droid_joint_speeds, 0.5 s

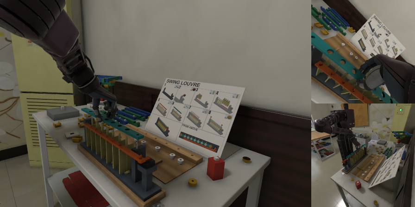R joints 60 75 -95 133 22 -59 80, 392 -237 948, 0 0 -100, 100 0 0, 17, tips 12 24 104, 21 53 106, 5 53 105, -8 35 48, -18 35 43. Torso joints 768. Base. Camera 107 -790 1143, 66 71 -23, 74 -68 2

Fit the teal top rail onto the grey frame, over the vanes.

[0.00, 0.00, 0.00, 0.00, -0.01, 0.01, 0.00, 0.97, 0.000, 0.000, 0.000, 0.000, 0.000, 0.000, 0.000, 0.000, 0.000, 0.000, 0.000, 0.000, 0.000, 0.000, 0.000, 0.000, 0.000, 0.000, 0.000]
